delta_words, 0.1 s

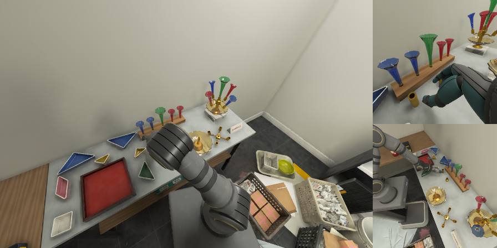R -175 668 456, -61 72 34, 56 9 83, 24, tips 13 14 104, 13 65 105, 5 36 62. Camera 768, 2 76 65, 100 -3 0

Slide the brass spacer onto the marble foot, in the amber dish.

R left 16 down 12 away 8 ccw 9 tipright 6 open 1t500500500i499500500m500500500
